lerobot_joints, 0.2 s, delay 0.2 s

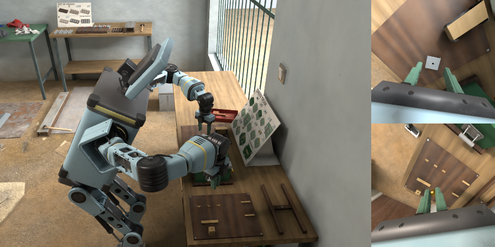R joints 142 56 -114 106 -77 84 -92, 491 -312 172, 0 0 -100, 67 74 0, 13. L joints 119 54 -103 107 -93 79 100, 489 284 55, 0 1 -100, 72 -69 -1, 54. Torso joints 402. Base. Camera 352 -1317 1089, 1 85 -52, 100 -2 0
{"right_j1.pos": 142.2, "right_j2.pos": 56.0, "right_j3.pos": -113.8, "right_j4.pos": 105.8, "right_j5.pos": -77.3, "right_j6.pos": 84.1, "right_j7.pos": -91.8, "right_grip.pos": 12, "left_j1.pos": 118.5, "left_j2.pos": 53.9, "left_j3.pos": -103.2, "left_j4.pos": 107.0, "left_j5.pos": -93.4, "left_j6.pos": 78.8, "left_j7.pos": 99.6, "left_grip.pos": 49, "t1.pos": 402.5, "forward.pos": 0.0, "left.pos": 0.0, "turn_left.pos": 0.0}

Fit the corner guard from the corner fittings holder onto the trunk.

{"right_j1.pos": 142.2, "right_j2.pos": 55.9, "right_j3.pos": -113.8, "right_j4.pos": 105.8, "right_j5.pos": -77.3, "right_j6.pos": 84.1, "right_j7.pos": -91.8, "right_grip.pos": 0, "left_j1.pos": 118.0, "left_j2.pos": 53.9, "left_j3.pos": -103.3, "left_j4.pos": 106.8, "left_j5.pos": -93.6, "left_j6.pos": 78.3, "left_j7.pos": 99.5, "left_grip.pos": 49, "t1.pos": 402.5, "forward.pos": -0.2, "left.pos": 0.1, "turn_left.pos": 0.0}
